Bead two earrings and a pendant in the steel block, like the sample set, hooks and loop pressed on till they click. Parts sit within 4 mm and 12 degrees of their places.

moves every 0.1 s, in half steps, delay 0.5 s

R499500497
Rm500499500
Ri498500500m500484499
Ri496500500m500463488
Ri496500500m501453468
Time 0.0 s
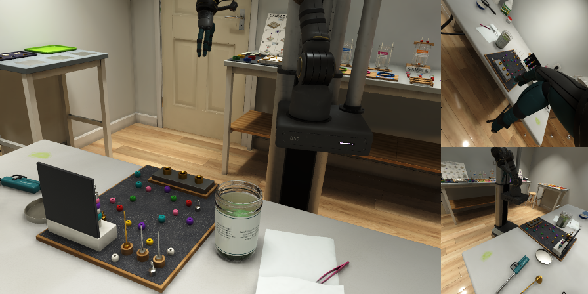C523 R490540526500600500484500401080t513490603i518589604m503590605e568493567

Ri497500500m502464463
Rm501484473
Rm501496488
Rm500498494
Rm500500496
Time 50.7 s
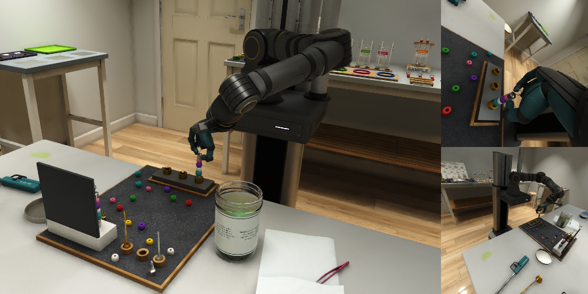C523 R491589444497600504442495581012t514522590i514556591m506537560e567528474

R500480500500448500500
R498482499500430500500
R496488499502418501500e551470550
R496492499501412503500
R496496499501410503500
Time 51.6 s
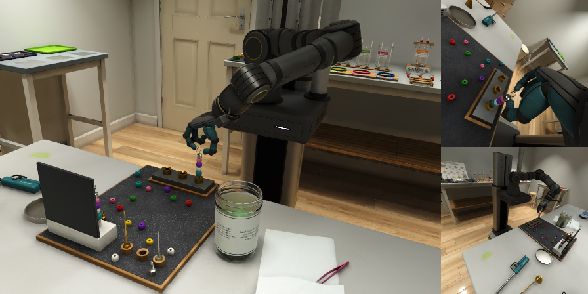C523 R491586444495600503412495546012t514522590i514557591m506537562e577521483

R493502502501410503500
R493502502499412502500
R495498496497414501500t500502500i500498500e303388550
R497494492496416500500t500501500i500499500
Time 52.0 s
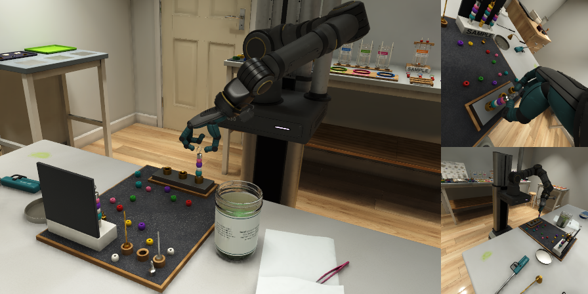C523 R491585443494600499400494493012t514522590i514557591m506537562e576505490

R497494490494420500500e363462543
R498496493496432500500t500504500i500496500
R501500498496448499500
R500502500499470497500i500496500
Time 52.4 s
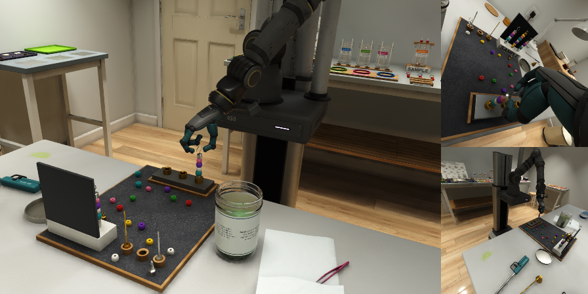C523 R490587444494600498418494443012t514522590i514557591m506537562e548481497

R499502502501486498500t500502500i500495500
R498502499t500502500
Ri500495500
Rt500502500i500495500
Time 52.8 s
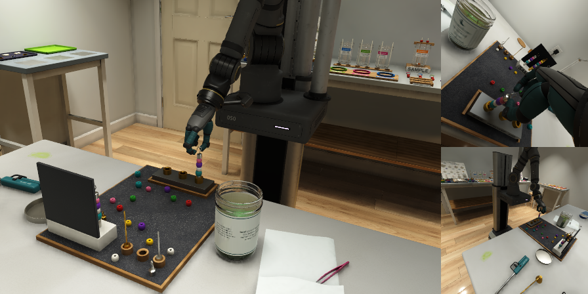C523 R490586443495600493453491412008t514525590i515554591m506537562e528476503

Rt500503500i500495500
Rt500504500i500495500
Rt500504500i500497500
R499500502500516500500t500500499i500499500
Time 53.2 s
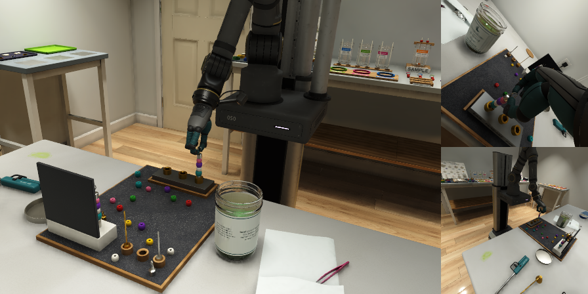C523 R490586443497600492461492408002t514528590i515549591m506537562e526476503

R499500502500534500500t501501498i501498498m500500499
R501506503500536500500m500500497
R500516500t501503499i501497498
R498522499m500500497
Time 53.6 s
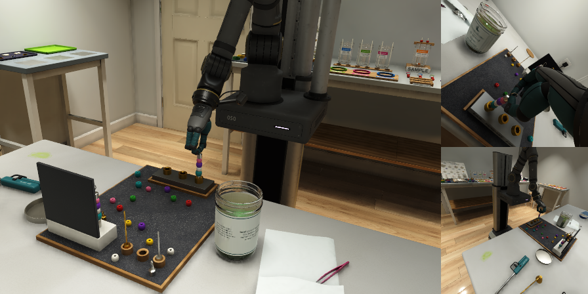C523 R490586443497600492461492408000t514531591i516544592m506537562e526476503

R498526499t500502500i500498500
R499524502
Rm500500499
R499514502
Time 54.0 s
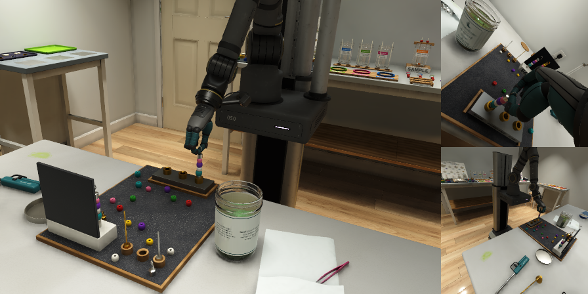C523 R490587443496600493447492416000t515531590i517543591m506537560e531476501

R499502502
R499492502
R499484502
R498484499t500503500
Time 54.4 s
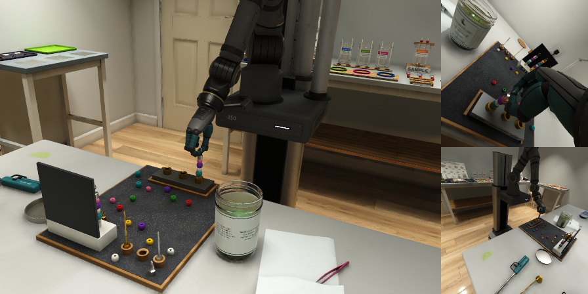C523 R490588442495600492445491417000t515531588i517543589m506537558e531477499

R498488499i500498499
hold
hold
hold
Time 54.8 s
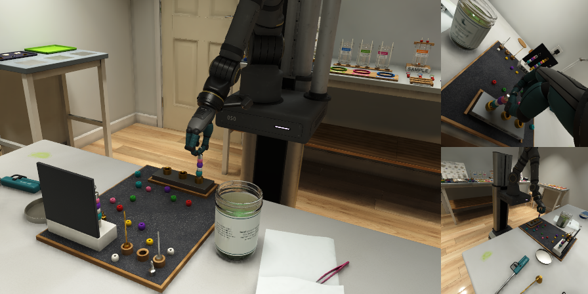C523 R490587443495600493445492417000t515531590i516543591m506537557e531476502

R498504499t500501499
R498510499t500501500i500499500
Rt500499500i500501500
Rt500498500i500502500
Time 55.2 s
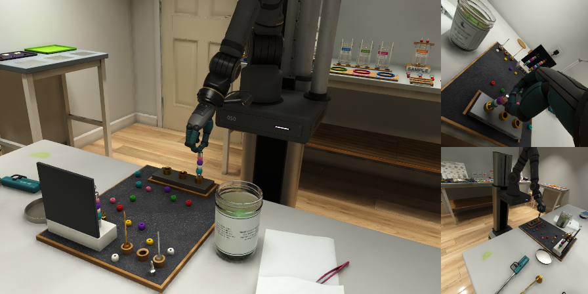C523 R490585443495600493445492417000t514531590i516543592m506537557e531476503

Rt500497500i500503500
Rt500497500
Rt500495500i499508500m500500502
Rt500497500m500500503
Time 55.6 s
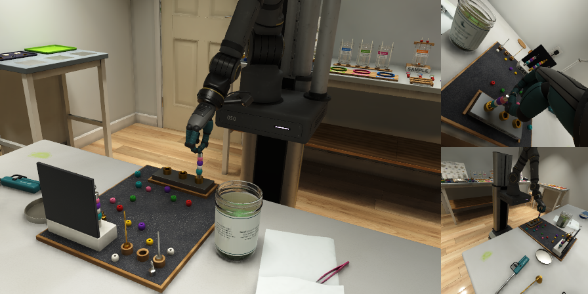C523 R490586443495600493446492417000t514531591i516543592m506537557e531476502

R500488500t500499500m500500504
R498468499
R494460476
R488468442497502501500
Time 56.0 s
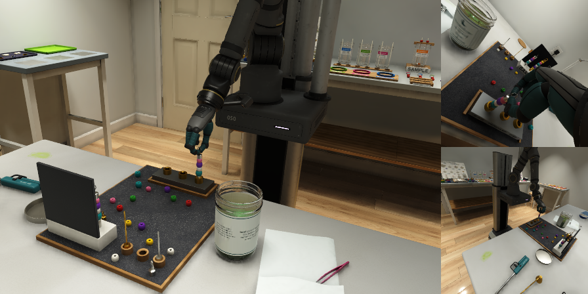C523 R490587443495600493446492417001t514528591i516546592m506537557e531476501

R481488405
R478504384m500500501
R475514377
R476518375497502501500
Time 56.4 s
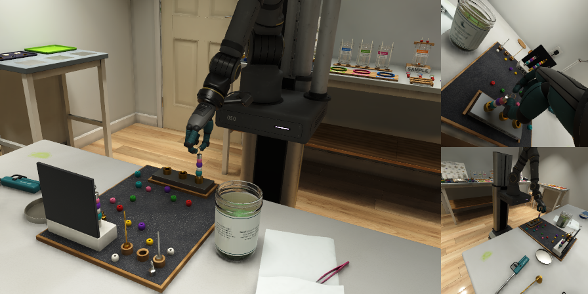C523 R490583443495600493445492417006t514526591i515553592m506537561e531475505

R474520374t501501500
R476518373
R476518375497502501500
R476518375
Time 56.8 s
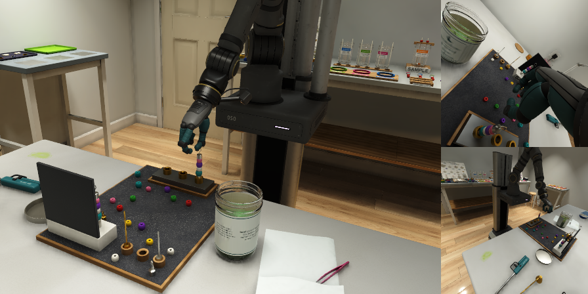C523 R487581426495600492445491417006t514526591i515553592m506537562e531480494

R475518377497502501500
R476518379
R480520402
R486524432496500500500
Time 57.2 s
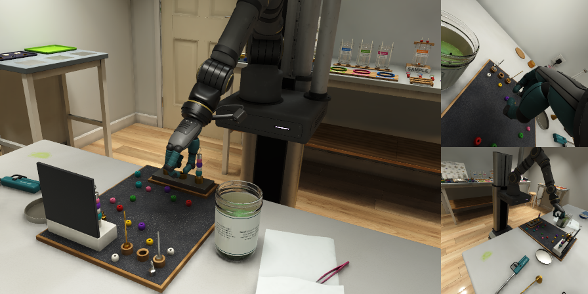C523 R482584404494600492444490418005t515527591i515553592m506537562e528491481

R492522465
R495514485497500501500
hold
hold
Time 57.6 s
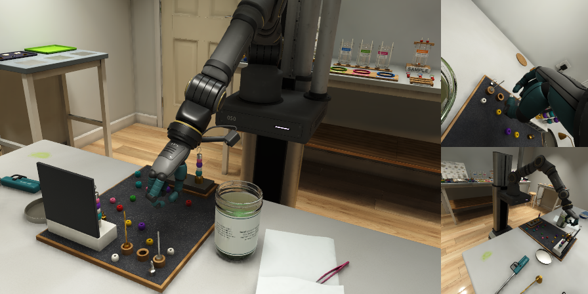C523 R478588382494599492443490419005t515527591i515553592m506537562e523508470

hold
R499510502
R499522502
R498530499
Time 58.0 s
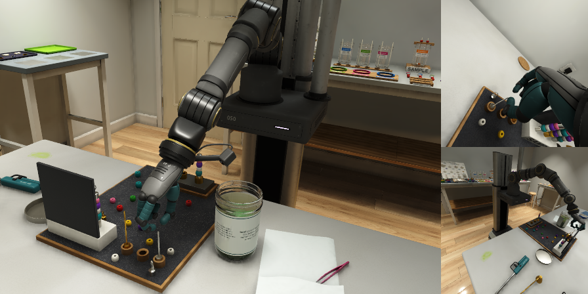C523 R477591376493599491443488419005t515527591i515553592m506537562e522514468

R498528499
R497524501
R499520502
hold
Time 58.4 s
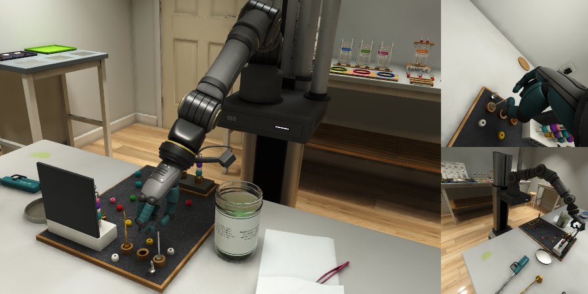C523 R477593376493599490443488419005t515527591i515553592m506537562e522515468

R500506500
hold
Rt500502500i500497500
Rt500504500i501495500
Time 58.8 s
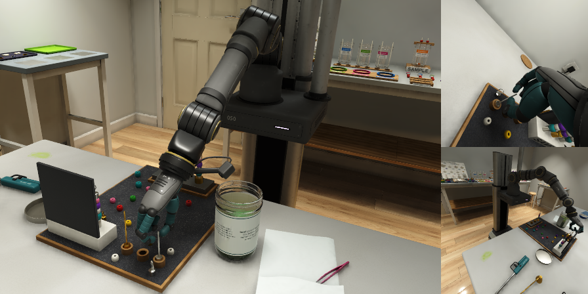C523 R477597376493599490443488419005t515527591i515553592m506537562e521518467

hold
Rt500503500i501495500
Rt500503500i500495500
Rt500503500i500495500
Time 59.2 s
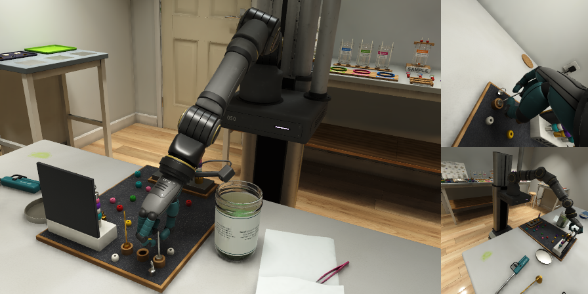C523 R477598376493599490443488419005t515527591i515552592m506537562e521519467

Rt500504500
Rt500500499i500499499
Ri500499499m500500499
R499492502m500500498
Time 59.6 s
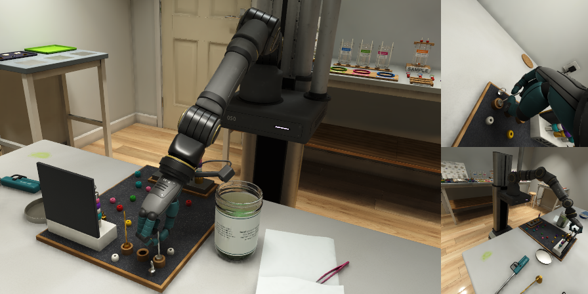C523 R477598376493599490443488419000t515531591i516546592m506537562e521519467

R499486502t500502499i500497499m500500497
hold
Ri500498499
R498498499
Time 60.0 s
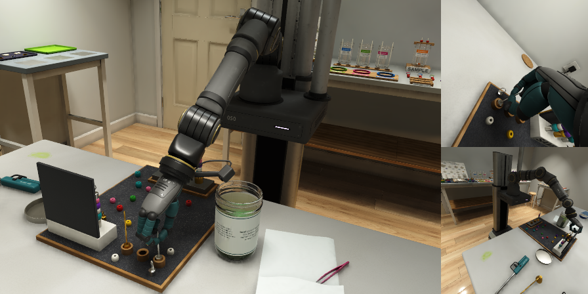C523 R477598376493599490443488419000t515532591i516544592m506537562e522519467

hold
hold
R499506502
R499510502t500501500
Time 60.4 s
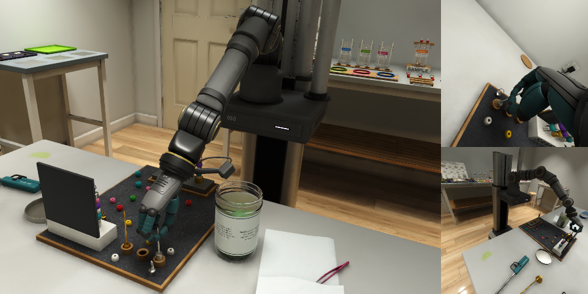C523 R477597376493599490443488419000t515532590i516543592m506537560e522518467

R499510502i500499500
Rt500499500i500501500
Rt500499500
Rt500498500i500502500
